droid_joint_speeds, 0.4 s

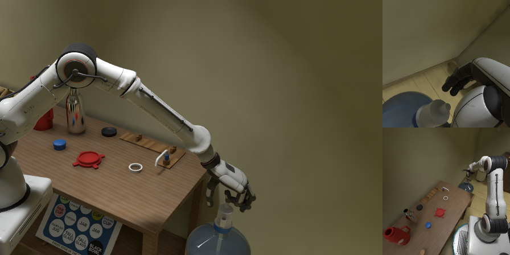R joints 76 38 90 -24 18 20, 243 -709 80, -1 0 -100, 12 -99 0, 90, tips 22 12 177, 34 122 178, 9 125 178, -14 57 93, -30 55 85. Torso joints 524. Base. Camera -750 -604 877, 89 4 -46, 10 -99 10

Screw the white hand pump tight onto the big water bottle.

[0.00, 0.11, 0.01, -0.10, -0.14, 0.18, 0.57, 0.000, 0.026, 0.000, 0.000, -0.039, 0.000, 0.000, -0.040, 0.000, 0.000, 0.000, 0.000, 0.000, 0.000, 0.000, 0.000, 0.000, 0.000, 0.000]
